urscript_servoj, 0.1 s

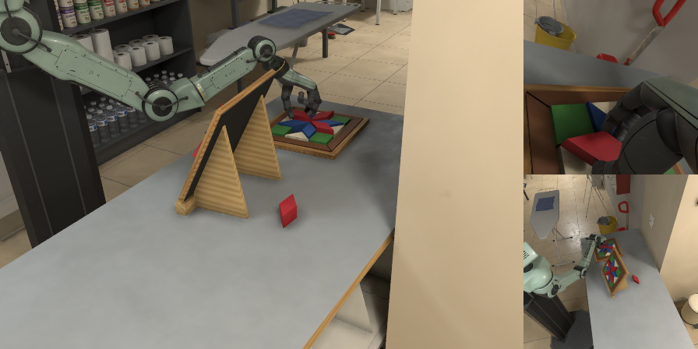R joints -89 45 68 -5 -76 8, 91 768 56, 0 0 -100, 16 99 0, 36, tips 19 27 149, 31 82 150, 8 82 150, -14 51 67. Torso joints 557. Base. Camera 1542 -2 755, -80 34 -49, 42 91 -5
servoj([-1.5538, 0.7824, 1.1821, -0.0884, -1.3252, 0.1423])
rq_move(175)
set_thumb([0.019, 0.027, 0.149])
set_index([0.031, 0.082, 0.150])
set_middle([0.008, 0.082, 0.150])
set_ring([-0.014, 0.051, 0.067])
set_torso([0.557])
set_base([0.000, 0.000, 0.0000])

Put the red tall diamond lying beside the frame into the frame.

servoj([-1.5538, 0.7825, 1.1808, -0.0883, -1.3236, 0.1425])
rq_move(208)
set_thumb([0.019, 0.037, 0.147])
set_index([0.030, 0.078, 0.149])
set_middle([0.007, 0.077, 0.148])
set_base([0.000, 0.000, 0.0002])
